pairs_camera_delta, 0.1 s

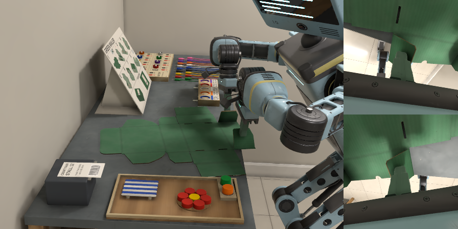R 209 -18 1616, 0 98 19, -13 -19 97, 0. L 238 59 1435, -4 82 58, -13 -58 81, 0. Base. Camera 665, 2 -92 -39

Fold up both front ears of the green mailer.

R: position x=+0 y=-2 z=+1 rotation rx=+0.6 ry=+0.0 rz=-0.1 grip=+1 | L: position x=+0 y=-1 z=-1 rotation rx=-0.7 ry=+0.2 rz=-0.4 grip=+1 | base forward=+0 left=+0 turn_left=+0.0
